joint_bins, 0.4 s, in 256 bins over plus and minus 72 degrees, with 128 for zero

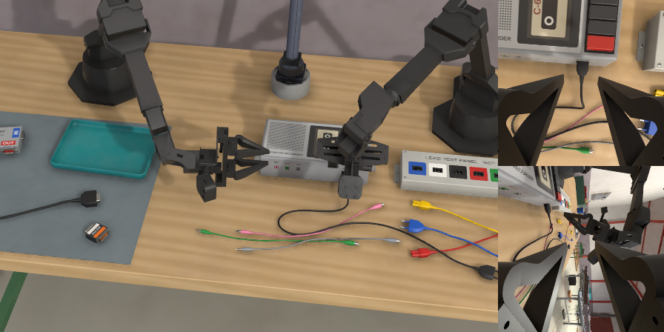R joints 35 40 85 101 70 -35, 413 6 137, -21 98 -6, 2 6 100, 33. L joints 35 26 82 17 90 37, 357 185 93, -42 -7 -90, -9 100 -3, 40. Camera 1670 236 1368, -70 -14 -70, -20 98 0

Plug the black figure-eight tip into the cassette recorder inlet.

128 128 128 128 128 128 126 127 127 114 128 142 131 154
